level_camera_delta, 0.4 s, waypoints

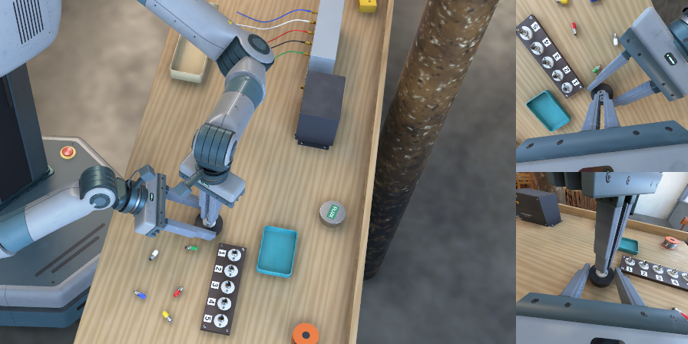R 29 1611 920, 87 50 3, 3 0 -100, 58. L 30 1583 919, 0 100 0, -83 0 55, 8. Camera 1632, 7 84 54, 100 -8 0

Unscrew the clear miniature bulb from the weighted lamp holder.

R500500500500500500490 L500498501500497500492
